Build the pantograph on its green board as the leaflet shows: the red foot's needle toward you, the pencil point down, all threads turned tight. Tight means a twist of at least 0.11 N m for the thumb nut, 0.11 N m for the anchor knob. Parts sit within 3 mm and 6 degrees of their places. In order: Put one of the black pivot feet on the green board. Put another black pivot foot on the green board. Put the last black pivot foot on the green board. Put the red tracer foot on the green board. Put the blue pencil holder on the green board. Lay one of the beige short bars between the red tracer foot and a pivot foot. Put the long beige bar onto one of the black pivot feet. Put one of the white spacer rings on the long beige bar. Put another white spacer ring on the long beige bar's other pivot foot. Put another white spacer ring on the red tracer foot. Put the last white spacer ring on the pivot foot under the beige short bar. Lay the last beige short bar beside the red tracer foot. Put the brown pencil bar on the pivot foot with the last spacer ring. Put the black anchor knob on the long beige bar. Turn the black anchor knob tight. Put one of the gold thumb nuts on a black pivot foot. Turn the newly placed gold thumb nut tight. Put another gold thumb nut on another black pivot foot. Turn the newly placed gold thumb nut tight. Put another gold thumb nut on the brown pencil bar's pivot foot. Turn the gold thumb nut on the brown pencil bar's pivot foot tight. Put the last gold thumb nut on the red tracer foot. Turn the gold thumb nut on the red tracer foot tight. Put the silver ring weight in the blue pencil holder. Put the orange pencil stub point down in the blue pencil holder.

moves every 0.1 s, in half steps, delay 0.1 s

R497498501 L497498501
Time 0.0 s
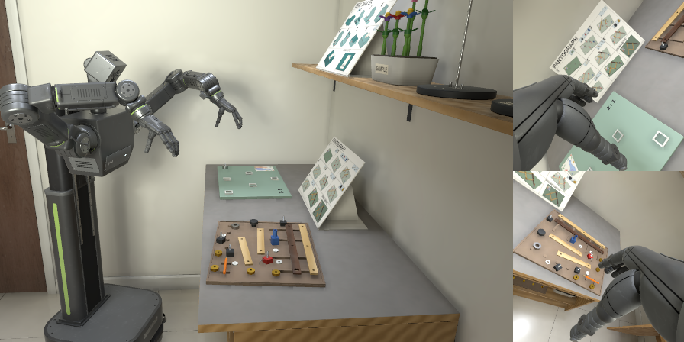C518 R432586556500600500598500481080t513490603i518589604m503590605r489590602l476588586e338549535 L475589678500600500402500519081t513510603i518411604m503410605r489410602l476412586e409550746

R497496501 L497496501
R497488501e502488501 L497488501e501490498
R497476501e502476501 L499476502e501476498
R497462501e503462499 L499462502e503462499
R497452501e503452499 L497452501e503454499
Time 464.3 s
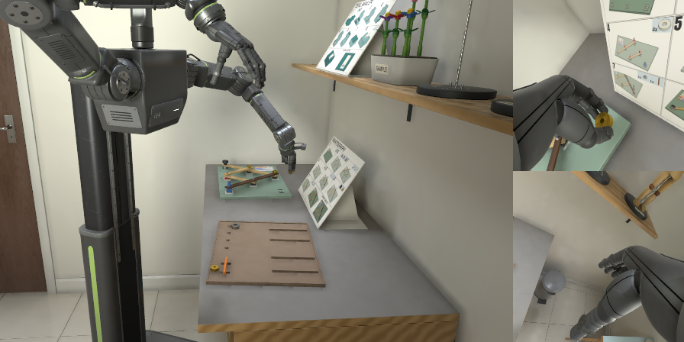C518 R495522459500600500596500472080t513490603i518589604m503590605r489590602l476588586e399485446 L544632667503600500478500402017t513477604i519447606m505446605r491464547l481465542e485540671

L489494554503482499500
L493496524503492499500
hold
hold
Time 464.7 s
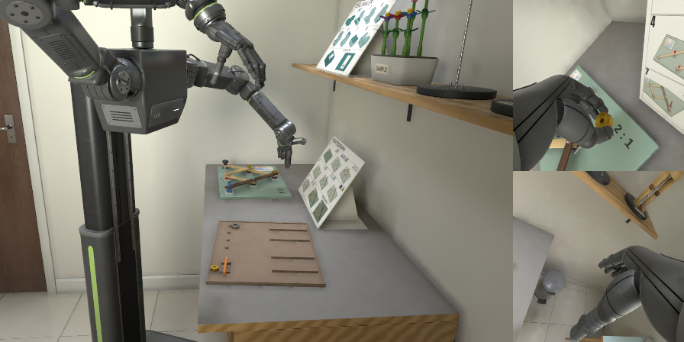C518 R495522459500600500596500472080t513490603i518589604m503590605r489590602l476588586e399485446 L541631680503600501493501400017t513477604i519447606m505446605r491464547l481465542e482539673

hold
hold
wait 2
L498498496
hold
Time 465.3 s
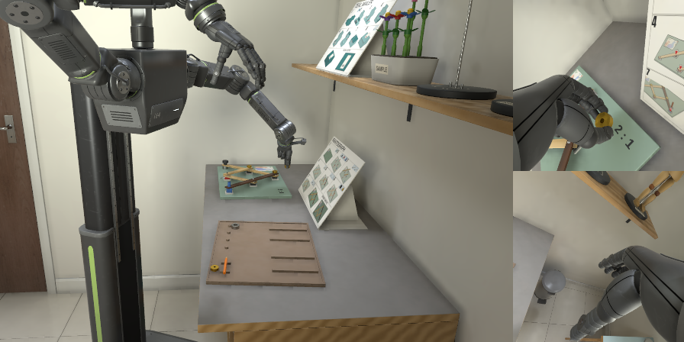C518 R495522459500600500596500472080t513490603i518589604m503590605r489590602l476588586e399485446 L541631680503600501493501400017t513477604i519447606m505446605r491464547l481465542e482539673

hold
hold
B499500501
B494498511
B485494529
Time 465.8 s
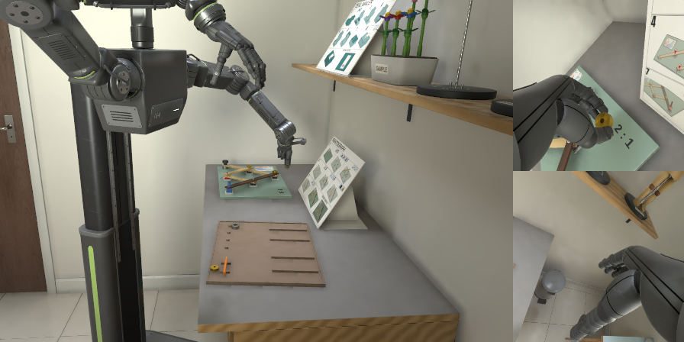C518 R495522459500600500596500472080t513490603i518589604m503590605r489590602l476588586e399485446 L541631680503600501493501400017t513477604i519447606m505446605r491464547l481465542e482539673

B477490545
B472488553
B473488551
B479491540
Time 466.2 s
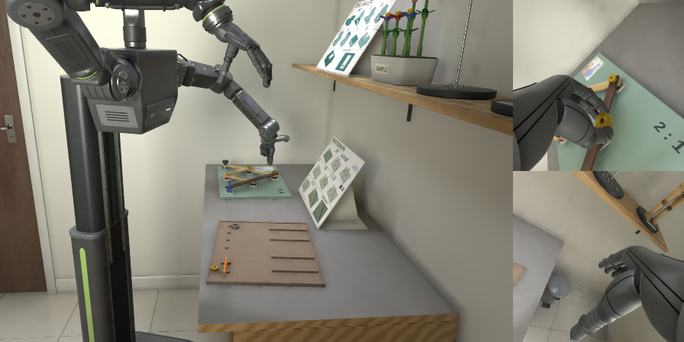C518 R498522469500600500599500483080t513490603i518589604m503590605r489590602l476588586e403485445 L518631694503600501505501400017t513477604i519447606m505446605r491464547l481465542e459539680

B489496521
hold
hold
hold
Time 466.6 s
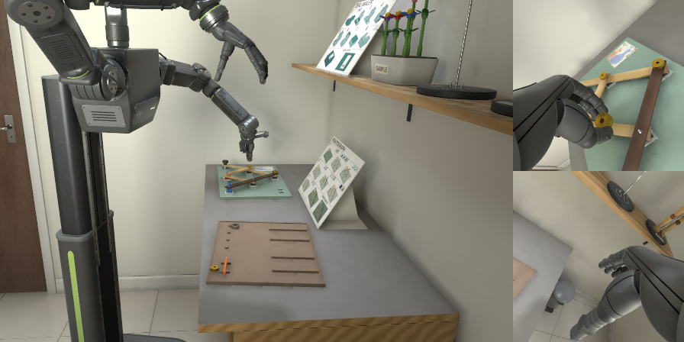C518 R496521475501600500600499491080t513490603i518589604m503590605r489590602l476588586e407485444 L500630701504600502512501401017t513477604i519447606m505446605r491464547l481465542e444539683

hold
hold
hold
hold
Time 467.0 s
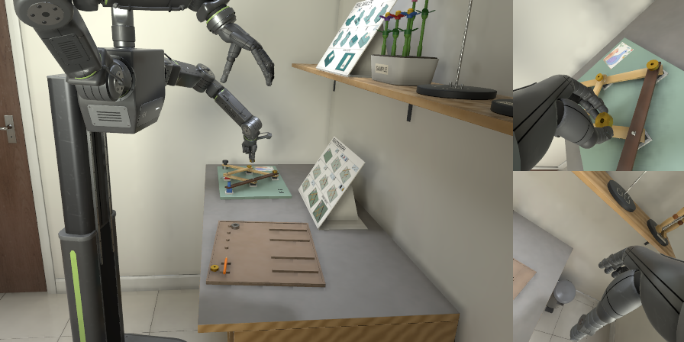C518 R498522475500600500600500490080t513490603i518589604m503590605r489590602l476588586e406485444 L502631701503600502512501401017t513477604i519447606m505446605r491464547l481465542e444539683

hold
hold
hold
hold
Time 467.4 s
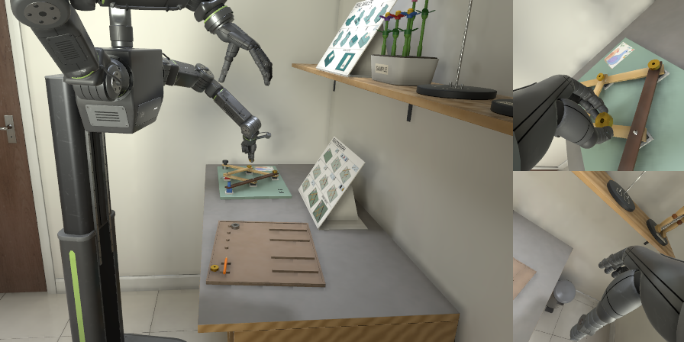C518 R498522475500600500600500490080t513490603i518589604m503590605r489590602l476588586e407485444 L502631701503600502512501401017t513477604i519447606m505446605r491464547l481465542e445539683

hold
R494506499e502506501 L497504498e503508499
R498520499e503520502 L498520499e503522499
R501540498e503538502 L501538498e503540499
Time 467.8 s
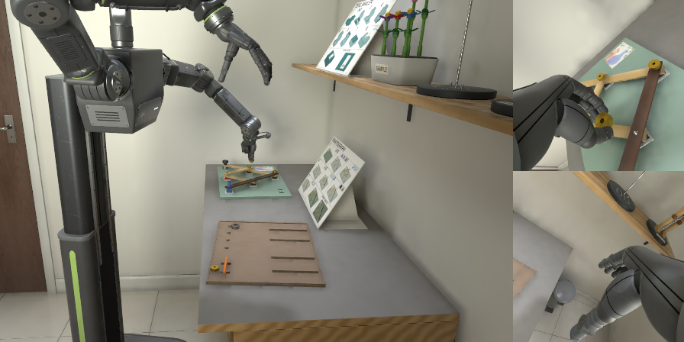C518 R498522475500600500600500490080t513490603i518589604m503590605r489590602l476588586e407486444 L501632701503600502512501401017t513477604i519447606m505446605r491464547l481465542e445541683

R501552498e503550499 L500552500e501552498
R497558498e501554498 L498556499e504556498
R496552500e501552498 L496552500e501552498
R494540499e501544503 L497538498e499544502
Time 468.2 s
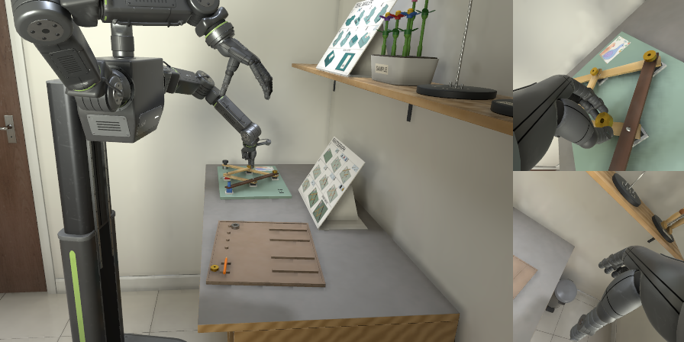C518 R498532475500600500600500490080t513490603i518589604m503590605r489590602l476588586e407496444 L502641701503600502512501401017t513477604i519447606m505446605r491464547l481465542e445550682

Re501526503 Le497528501
L498506499
R498500499
hold
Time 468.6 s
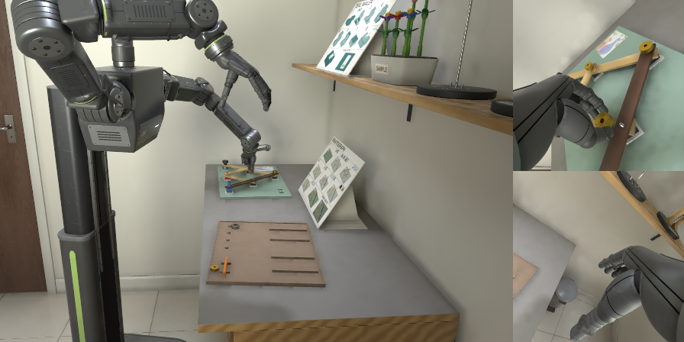C518 R498535475500600500600500490080t513490603i518589604m503590605r489590602l476588586e407499444 L501645701503600502512501401017t513477604i519447606m505446605r491464547l481465542e444553683

hold
hold
L498468499
L498438499
L497412501
